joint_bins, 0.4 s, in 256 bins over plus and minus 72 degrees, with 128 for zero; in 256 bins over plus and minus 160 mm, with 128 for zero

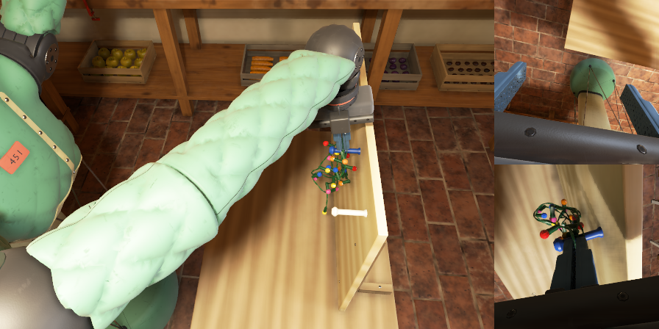R joints 120 23 -111 90 -74 76 -28, 852 -1 1216, 21 0 -98, 98 0 21, 2. L joints -19 134 36 107 132 -87 37, 656 344 1377, 0 0 -100, 0 -100 0, 110. Torso joints 684. Camera 745 -472 1777, -10 59 -80, 99 10 -6

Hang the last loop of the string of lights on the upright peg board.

128 128 128 128 128 128 128 39 128 128 128 128 128 128 128 255 128
